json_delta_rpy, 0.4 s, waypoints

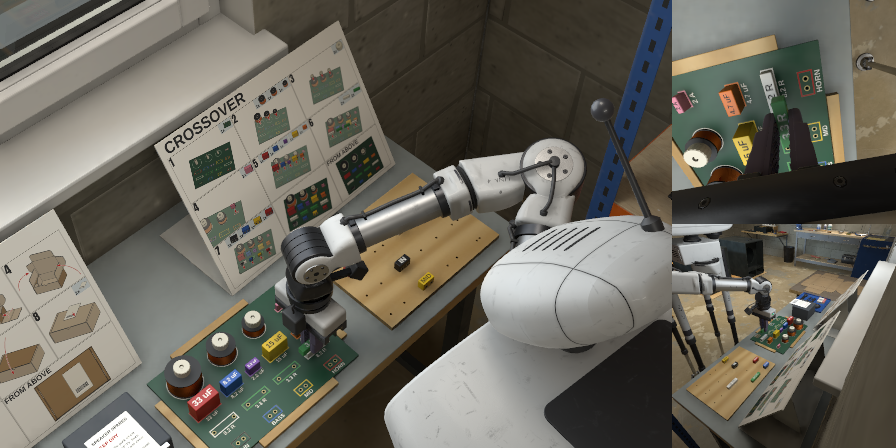R 574 45 828, 0 0 -100, -99 -12 0, 11. Base. Camera -130 546 2180, 50 -39 -77, -61 -79 0

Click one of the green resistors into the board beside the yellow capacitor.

{"arm": {"position": {"x": 3.4, "y": 47.7, "z": -10.9}, "rotation": {"roll": -0.1, "pitch": -0.6, "yaw": 0.0}, "grip": 0.00}}
